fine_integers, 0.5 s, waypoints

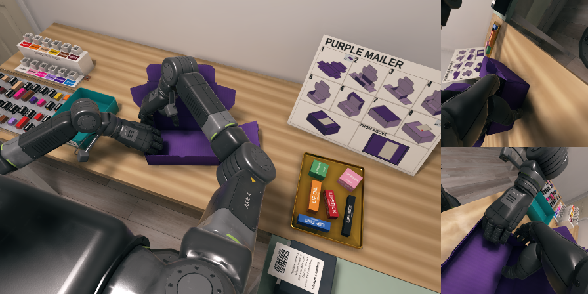R 463 85 87, 11 -12 -99, -30 94 -14, 68, tips 15 5 124, 21 91 125, 4 86 125, -12 89 122, -27 90 109. L 404 114 25, 42 0 -91, 2 100 1, 23, tips 15 -28 125, 21 -66 125, 4 -66 125, -12 -67 122, -28 -68 110. Base. Camera 9 -253 754, 54 18 -83, 33 -94 2
46262,8450,8713,-4777,30082,-2023,6823,1505,531,12441,2101,9081,12517,417,8628,12510,-1245,8907,12179,-2718,9045,10854,40352,11425,2477,318,27064,84,2309,1451,-2811,12464,2076,-6637,12540,390,-6603,12484,-1234,-6655,12176,-2753,-6844,10963,0,0,0

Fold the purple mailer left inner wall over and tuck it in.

46343,7508,6456,-4818,30022,-3156,6760,1524,530,12404,2206,6069,12320,-79,11419,12311,-1248,8888,12179,-2725,9027,10860,40705,11445,2320,321,27089,90,2256,1465,-2814,12469,2076,-6571,12529,395,-6531,12480,-1231,-6663,12173,-2752,-6860,10964,29,1,0
